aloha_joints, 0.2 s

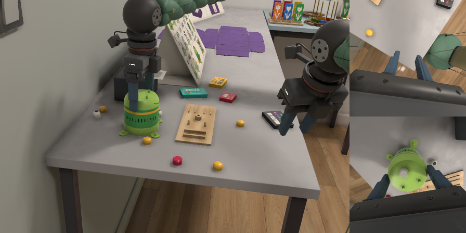R joints 88 22 -93 79 -92 86 -103, 894 -13 85, 0 0 -100, -35 -94 0, 88. L joints 87 65 -92 133 90 -66 -13, 575 192 119, 6 -37 -93, -98 -18 0, 38. Torso joints 611. Camera 862 858 474, -6 -89 -45, -100 4 4
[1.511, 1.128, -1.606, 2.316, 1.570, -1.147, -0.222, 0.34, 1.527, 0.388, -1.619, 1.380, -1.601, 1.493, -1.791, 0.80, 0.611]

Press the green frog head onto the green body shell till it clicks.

[1.512, 1.127, -1.605, 2.312, 1.574, -1.148, -0.225, 0.34, 1.510, 0.387, -1.626, 1.374, -1.609, 1.477, -1.795, 0.71, 0.610]
